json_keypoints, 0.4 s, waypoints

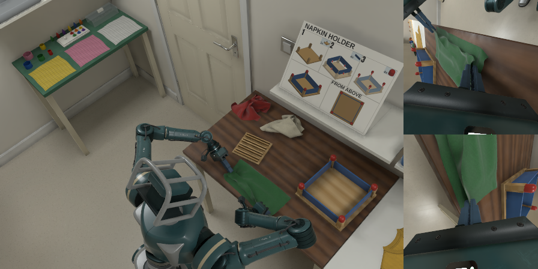R 397 -149 787, 66 -6 -75, 75 -6 66, 2. L 449 139 787, -3 -76 -65, 1 65 -76, 4. Base. Camera -169 -654 2369, 33 53 -78, 73 -67 -14
{"right": {"points": [318.2, -142.7, 877.1, 389.1, -148.7, 780.0, 405.4, -149.9, 794.4]}, "left": {"points": [452.2, 230.0, 864.2, 448.9, 146.4, 777.3, 448.6, 130.8, 795.7]}, "base": [0.0, 0.0, 0.000]}

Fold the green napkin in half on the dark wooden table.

{"right": {"points": [318.1, -142.7, 877.1, 389.0, -148.7, 779.8, 405.6, -149.9, 794.6]}, "left": {"points": [452.1, 230.0, 864.2, 449.0, 145.1, 778.9, 448.5, 132.1, 794.1]}, "base": [0.1, 0.0, 0.000]}
